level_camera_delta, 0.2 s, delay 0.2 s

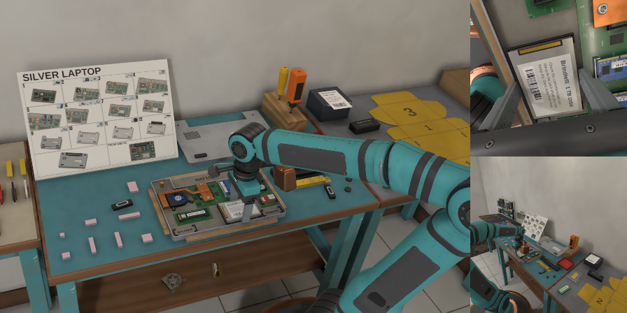R 116 965 1006, 0 100 0, -38 0 93, 76. Camera 994, 7 62 79, 99 -11 0

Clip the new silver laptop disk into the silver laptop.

R500486501500500500500
